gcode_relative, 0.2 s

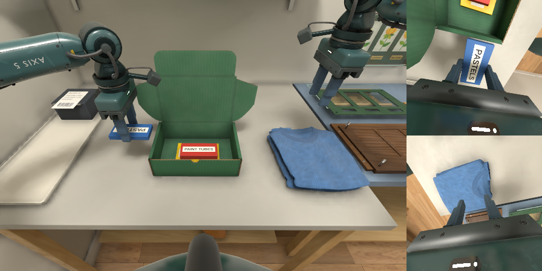R 532 -294 194, 1 2 -100, 100 -1 1, 44. L 481 192 123, 0 1 -100, -100 1 0, 50. Base. Head 0 42. Camera 113 0 435, 74 0 -67, 0 -100 0

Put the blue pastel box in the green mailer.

T2 G91 G1 X0.2 Y-51.1 Z-4.6 A0.0 B0.0 C0.0 S46.7
